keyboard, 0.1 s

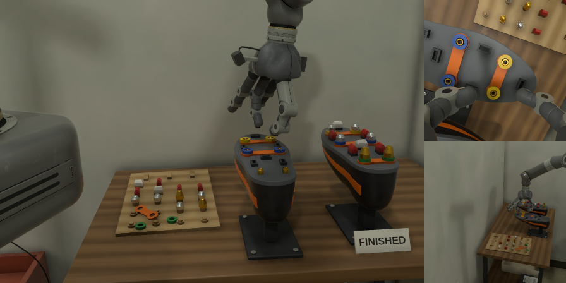R 108 242 866, -15 99 -2, -34 -4 94, 54, tips 0 -37 164, 30 122 159, 0 40 170, -30 124 157. Base. Camera 427, -1 30 95, 100 3 0

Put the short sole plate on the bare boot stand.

> a24 r2 s6 q9 j1 z19 index 0 1 -1 middle 0 2 0
